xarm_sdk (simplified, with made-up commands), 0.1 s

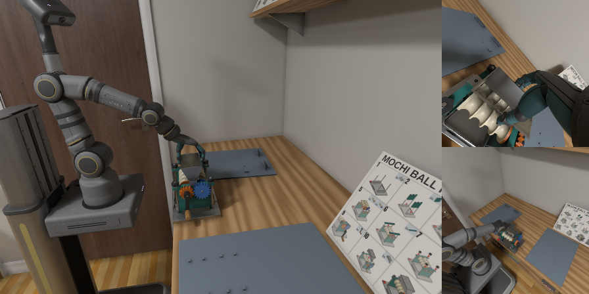R 390 -3 1004, 0 2 -100, 100 5 0, 69, tips 12 -1 105, 20 81 105, 5 79 105. Base. Camera 405 -881 1391, 11 92 -37, 99 -13 -5
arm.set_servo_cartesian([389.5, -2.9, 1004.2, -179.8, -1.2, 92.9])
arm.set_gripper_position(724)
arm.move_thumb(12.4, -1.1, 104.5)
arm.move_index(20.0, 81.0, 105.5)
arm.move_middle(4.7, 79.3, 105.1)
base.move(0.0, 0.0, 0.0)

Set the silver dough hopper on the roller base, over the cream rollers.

arm.set_servo_cartesian([389.9, -3.0, 1004.2, -179.7, -1.2, 93.0])
arm.set_gripper_position(727)
arm.move_thumb(12.4, -2.2, 104.5)
arm.move_index(20.1, 82.1, 105.5)
arm.move_middle(4.7, 80.3, 105.1)
base.move(0.0, -0.1, 0.0)
